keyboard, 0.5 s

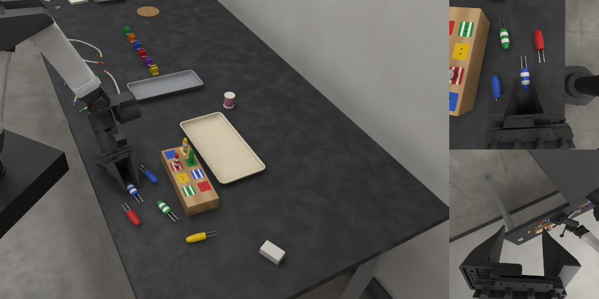R -458 651 201, 46 69 56, -28 -49 83, 75. L -171 763 657, 35 82 -46, -80 1 -60, 32. Camera 780, 5 69 72, 100 -8 0

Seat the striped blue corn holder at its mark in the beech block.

L> a1 f1 s1 x17
